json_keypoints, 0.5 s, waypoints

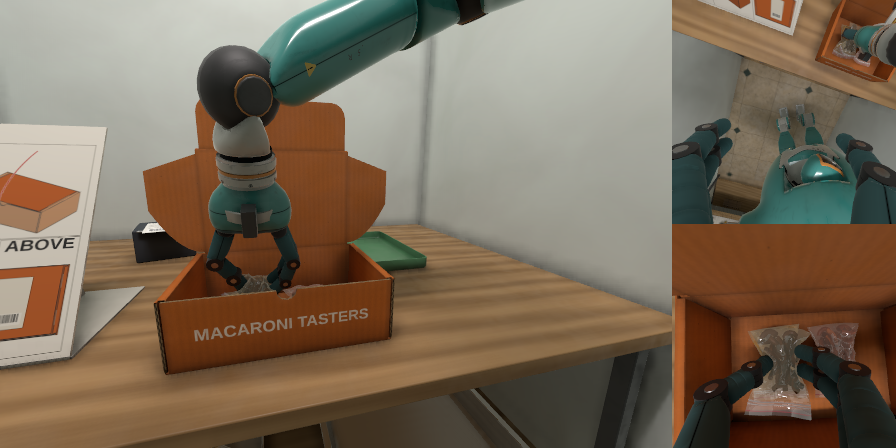R 492 -224 56, 30 -17 -94, -50 -87 0, 23, tips 0 -20 146, 12 20 147, -12 21 147. L 350 41 370, 0 0 -100, -24 -97 0, 115, tips 0 67 146, 12 -66 147, -12 -66 147. Base. Head -44 11. Camera 169 -64 204, 71 -68 -20, -69 -72 0
{"right": {"points": [456.4, -203.8, 168.6, 502.7, -205.4, 55.8, 481.1, -242.9, 55.8], "thumb": [0.0, -20.3, 145.9], "index": [11.5, 19.6, 147.1], "middle": [-11.5, 20.8, 147.0]}, "left": {"points": [350.1, 41.4, 489.6, 333.7, -24.5, 369.7, 366.6, 106.9, 369.5], "thumb": [0.0, 67.0, 145.9], "index": [11.5, -65.6, 147.0], "middle": [-11.5, -65.6, 147.0]}, "base": [0.0, 0.0, 0.000], "head": [-0.761, 0.197]}

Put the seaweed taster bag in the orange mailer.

{"right": {"points": [429.6, -200.8, 264.7, 488.8, -187.0, 151.4, 434.6, -262.2, 151.8], "thumb": [0.0, -46.0, 146.0], "index": [11.5, 45.4, 147.2], "middle": [-11.5, 45.4, 147.0]}, "left": {"points": [354.0, 60.9, 484.1, 312.8, 27.0, 364.5, 396.7, 90.0, 363.8], "thumb": [0.0, 53.9, 146.0], "index": [11.5, -45.2, 146.9], "middle": [-11.5, -45.2, 146.9]}, "head": [-0.759, 0.197]}
